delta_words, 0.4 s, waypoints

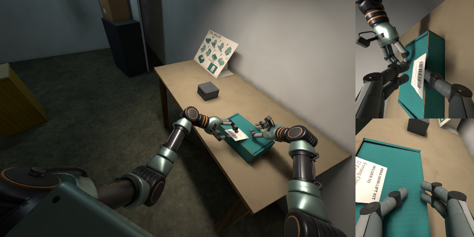R 404 585 503, -18 65 74, 82 -32 48, 22, tips 0 -21 146, 12 18 147, -12 18 147. L 259 555 453, 90 43 -3, -42 85 -32, 23, tips 0 22 144, 12 -18 146, -12 -18 146. Base. Camera 685, 0 71 70, 100 0 0

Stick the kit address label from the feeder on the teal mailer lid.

R down 12 near 1 tipnear 1 open 7t500492502i500500500m500500500 L left 47 up 34 away 50 tipnear 2 tipleft 3 close 3t500497501i500500500m500500500 B500500500
